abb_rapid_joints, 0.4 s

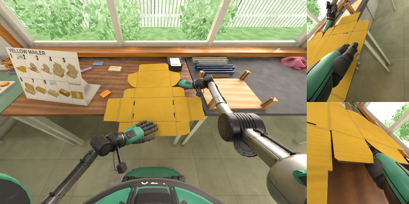R joints 51 11 -1 35 63 -67 -85, 643 -182 750, 14 25 -96, 47 84 28, 29, tips 55 104 74, 27 143 97, 4 153 102, -17 142 101, -40 123 85. L joints -19 30 -21 132 34 -52 -24, 299 59 758, 9 -14 -99, -59 79 -17, 29, tips 55 -104 74, 27 -143 97, 5 -153 102, -18 -143 99, -40 -123 85. Torso joints 254. Base. Head 0 45. Camera 129 -1 1300, 62 0 -79, -1 -100 0
T_ROB_R: MoveAbsJ [51.3,10.9,-1.4,35.2,63.0,-67.4,-84.9], vmax, fine, tool0;
T_ROB_R: g_MoveTo 29.3;
T_ROB_R: Set_thumb [55.4,103.8,74.2];
T_ROB_R: Set_index [26.6,143.5,96.8];
T_ROB_R: Set_middle [3.8,152.9,102.0];
T_ROB_R: Set_ring [-17.1,141.8,101.5];
T_ROB_R: Set_little [-40.0,122.6,84.9];
T_ROB_L: MoveAbsJ [-19.1,30.1,-20.9,131.7,33.7,-51.9,-24.0], vmax, fine, tool0;
T_ROB_L: g_MoveTo 29.4;
T_ROB_L: Set_thumb [55.4,-103.7,74.3];
T_ROB_L: Set_index [26.9,-143.0,96.8];
T_ROB_L: Set_middle [4.9,-153.2,101.8];
T_ROB_L: Set_ring [-17.8,-143.4,98.8];
T_ROB_L: Set_little [-39.9,-122.9,84.9];
Set_torso [254.4];
Set_base [0.0,0.0,0.0];
Set_head [-0.4,45.4];

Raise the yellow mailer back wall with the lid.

T_ROB_R: MoveAbsJ [51.1,10.9,-1.4,35.7,63.1,-67.5,-84.8], vmax, fine, tool0;
T_ROB_R: g_MoveTo 29.8;
T_ROB_R: Set_thumb [54.4,103.8,74.2];
T_ROB_R: Set_index [27.0,143.0,97.2];
T_ROB_R: Set_middle [4.8,152.9,102.0];
T_ROB_R: Set_ring [-17.3,144.8,97.5];
T_ROB_R: Set_little [-40.0,123.2,84.3];
T_ROB_L: MoveAbsJ [-5.0,15.7,-26.7,127.7,18.6,-68.2,-12.8], vmax, fine, tool0;
T_ROB_L: g_MoveTo 29.2;
T_ROB_L: Set_thumb [55.0,-103.6,74.7];
T_ROB_L: Set_ring [-17.6,-144.4,97.8];
T_ROB_L: Set_little [-39.9,-123.0,84.8];
Set_base [-0.2,-0.1,0.0];
